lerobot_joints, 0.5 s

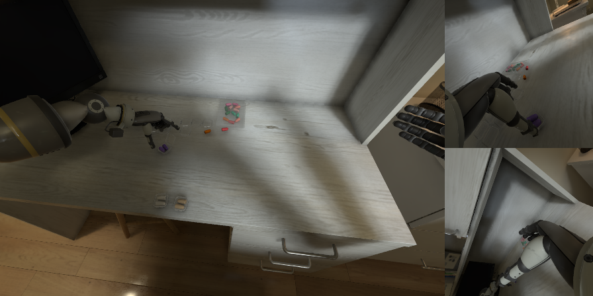R joints 10 38 40 138 -86 56 -94, 524 -264 1050, 31 94 11, 88 -25 -40, 81, tips 13 -10 103, 18 89 104, 3 90 105, -11 90 102, -24 88 86. L joints 80 64 -68 95 106 -37 -28, 667 232 804, -1 -29 -96, -73 66 -19, 57, tips 12 8 104, 12 -87 104, 5 -37 62, -8 -34 55, -18 -33 50. Torso joints 146. Camera 292 8 1230, 63 7 -77, 11 -99 0
{"right_j1.pos": 9.7, "right_j2.pos": 38.3, "right_j3.pos": 40.4, "right_j4.pos": 138.0, "right_j5.pos": -86.2, "right_j6.pos": 55.6, "right_j7.pos": -93.7, "right_grip.pos": 100, "right_thumb_x.pos": 12.5, "right_thumb_y.pos": -10.3, "right_thumb_z.pos": 103.3, "right_index_x.pos": 17.8, "right_index_y.pos": 89.0, "right_index_z.pos": 104.3, "right_middle_x.pos": 3.3, "right_middle_y.pos": 89.6, "right_middle_z.pos": 105.3, "right_ring_x.pos": -10.6, "right_ring_y.pos": 89.9, "right_ring_z.pos": 102.2, "right_little_x.pos": -23.7, "right_little_y.pos": 87.8, "right_little_z.pos": 85.8, "left_j1.pos": 80.0, "left_j2.pos": 63.8, "left_j3.pos": -67.6, "left_j4.pos": 95.4, "left_j5.pos": 105.5, "left_j6.pos": -37.1, "left_j7.pos": -28.1, "left_grip.pos": 71, "left_thumb_x.pos": 12.4, "left_thumb_y.pos": 8.3, "left_thumb_z.pos": 103.6, "left_index_x.pos": 12.5, "left_index_y.pos": -87.0, "left_index_z.pos": 104.2, "left_middle_x.pos": 5.0, "left_middle_y.pos": -36.5, "left_middle_z.pos": 62.0, "left_ring_x.pos": -7.9, "left_ring_y.pos": -33.8, "left_ring_z.pos": 54.9, "left_little_x.pos": -17.8, "left_little_y.pos": -32.7, "left_little_z.pos": 49.9, "t1.pos": 145.6}

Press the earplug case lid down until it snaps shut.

{"right_j1.pos": 9.7, "right_j2.pos": 38.3, "right_j3.pos": 40.4, "right_j4.pos": 138.0, "right_j5.pos": -86.2, "right_j6.pos": 55.6, "right_j7.pos": -93.7, "right_grip.pos": 100, "right_thumb_x.pos": 12.5, "right_thumb_y.pos": -10.3, "right_thumb_z.pos": 103.3, "right_index_x.pos": 17.8, "right_index_y.pos": 89.0, "right_index_z.pos": 104.3, "right_middle_x.pos": 3.3, "right_middle_y.pos": 89.6, "right_middle_z.pos": 105.3, "right_ring_x.pos": -10.6, "right_ring_y.pos": 89.9, "right_ring_z.pos": 102.2, "right_little_x.pos": -23.7, "right_little_y.pos": 87.8, "right_little_z.pos": 85.8, "left_j1.pos": 75.3, "left_j2.pos": 65.2, "left_j3.pos": -66.6, "left_j4.pos": 95.9, "left_j5.pos": 108.7, "left_j6.pos": -28.6, "left_j7.pos": -19.4, "left_grip.pos": 71, "left_thumb_x.pos": 12.5, "left_thumb_y.pos": 8.5, "left_thumb_z.pos": 103.6, "left_index_x.pos": 12.3, "left_index_y.pos": -87.3, "left_index_z.pos": 104.5, "left_middle_x.pos": 5.0, "left_middle_y.pos": -36.6, "left_middle_z.pos": 62.1, "left_ring_x.pos": -7.9, "left_ring_y.pos": -33.8, "left_ring_z.pos": 55.0, "left_little_x.pos": -17.7, "left_little_y.pos": -32.7, "left_little_z.pos": 49.9, "t1.pos": 145.6}
